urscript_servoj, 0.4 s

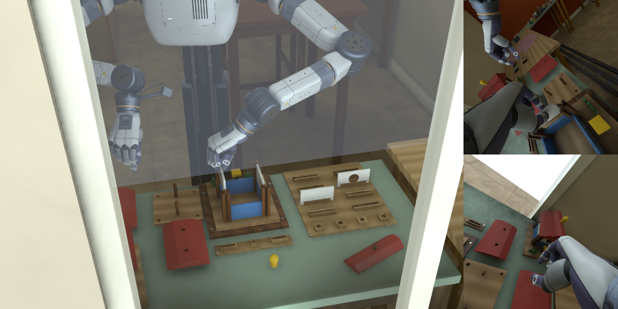R joints 68 38 -87 111 34 -77 78, 548 -108 200, 0 0 -100, 100 0 0, 11, tips 15 28 125, 15 65 125, 6 43 74, -10 40 66, -21 39 59. L joints 52 48 -72 103 85 -48 -39, 486 111 147, 6 -5 -100, -17 98 -6, 0, tips 18 -41 123, 18 -58 125, 6 -43 74, -10 -41 66, -22 -39 60. Torso joints 831. Base. Camera 1729 257 1066, -81 -8 -57, -6 100 -4
servoj([1.1896, 0.6713, -1.5110, 1.9342, 0.5990, -1.3403, 1.3612]) # right
rq_move(225) # right
set_thumb([0.015, 0.028, 0.125]) # right
set_index([0.015, 0.065, 0.125]) # right
set_middle([0.006, 0.043, 0.074]) # right
set_ring([-0.010, 0.040, 0.066]) # right
set_little([-0.021, 0.039, 0.059]) # right
servoj([0.9020, 0.8409, -1.2643, 1.7899, 1.4850, -0.8379, -0.6772]) # left
rq_move(255) # left
set_thumb([0.018, -0.041, 0.123]) # left
set_index([0.018, -0.058, 0.125]) # left
set_middle([0.006, -0.043, 0.074]) # left
set_ring([-0.010, -0.041, 0.066]) # left
set_little([-0.022, -0.039, 0.060]) # left
set_torso([0.831])
set_base([0.000, 0.000, 0.0000])

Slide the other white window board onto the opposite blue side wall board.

rq_move(226) # right
set_middle([0.006, 0.043, 0.073]) # right
servoj([0.8590, 0.8179, -1.2759, 1.7386, 1.4739, -0.7984, -0.7239]) # left
set_thumb([0.019, -0.047, 0.122]) # left
set_index([0.018, -0.053, 0.124]) # left
set_little([-0.021, -0.039, 0.060]) # left
set_base([0.000, 0.000, 0.0001])
